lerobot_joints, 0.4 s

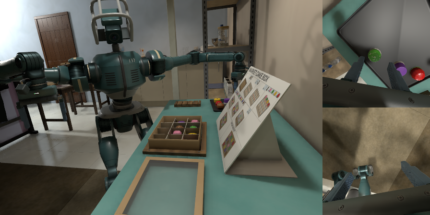R joints 120 71 -108 112 -77 96 -139, 397 -338 163, 0 0 -100, -1 -100 0, 110. L joints 82 110 -85 77 93 -88 -22, 209 706 76, 0 0 -100, 18 -98 0, 54. Torso joints 265. Base. Camera 1153 -169 373, -90 32 -29, 36 93 -9
{"right_j1.pos": 119.7, "right_j2.pos": 70.9, "right_j3.pos": -107.6, "right_j4.pos": 111.9, "right_j5.pos": -77.3, "right_j6.pos": 96.2, "right_j7.pos": -139.3, "right_grip.pos": 100, "left_j1.pos": 82.1, "left_j2.pos": 109.5, "left_j3.pos": -85.1, "left_j4.pos": 77.2, "left_j5.pos": 92.9, "left_j6.pos": -87.9, "left_j7.pos": -22.1, "left_grip.pos": 49, "t1.pos": 264.8, "forward.pos": 0.0, "left.pos": 0.0, "turn_left.pos": 0.0}

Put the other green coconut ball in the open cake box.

{"right_j1.pos": 119.7, "right_j2.pos": 70.9, "right_j3.pos": -107.6, "right_j4.pos": 111.9, "right_j5.pos": -77.3, "right_j6.pos": 96.2, "right_j7.pos": -139.3, "right_grip.pos": 100, "left_j1.pos": 81.9, "left_j2.pos": 109.3, "left_j3.pos": -85.5, "left_j4.pos": 76.1, "left_j5.pos": 92.9, "left_j6.pos": -87.3, "left_j7.pos": -23.0, "left_grip.pos": 49, "t1.pos": 264.8, "forward.pos": 0.1, "left.pos": -0.2, "turn_left.pos": 0.0}
